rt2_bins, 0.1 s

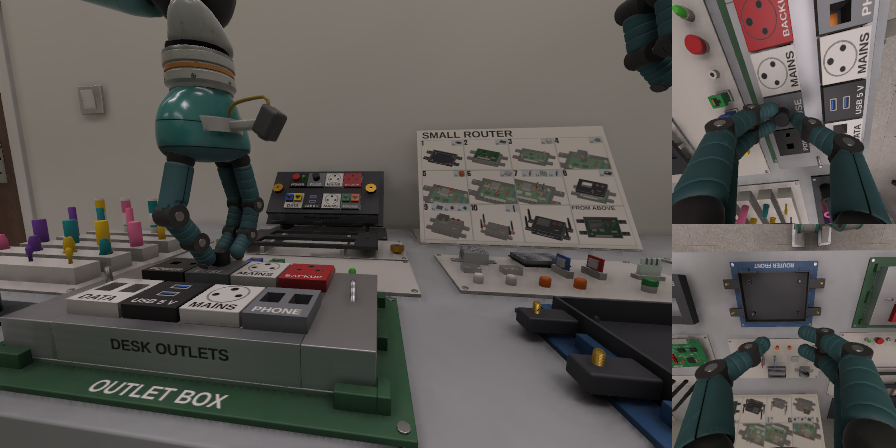R 414 -231 216, 0 0 -100, 0 100 0, 30, tips 0 -24 146, 12 23 147, -12 23 147. L 444 160 66, 4 -1 -100, -95 30 -4, 14, tips 0 16 145, 12 -14 146, -12 -17 146. Base. Camera 184 10 133, 98 11 -16, 11 -99 0

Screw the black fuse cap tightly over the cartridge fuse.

0 128 128 128 128 128 128 193 128 128 128 128 128 128 128 128 128 128 128 128 128 127 173 219 128 128 128 128 128 128 128 128 128 128 128 128
